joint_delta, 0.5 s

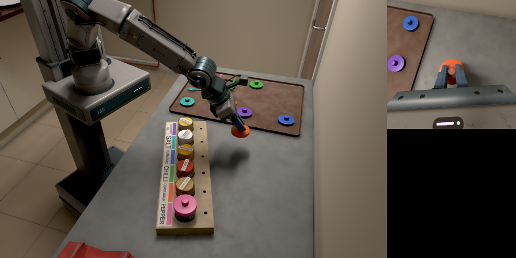R joints 31 47 46 94 -26 24 -19, 709 73 102, 44 34 -83, 61 -80 -1, 16. Torso joints 504. Base. Camera 1032 -592 679, -47 61 -63, 80 60 -1

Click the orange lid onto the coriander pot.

R698563600461496597337484 T501 B500500500
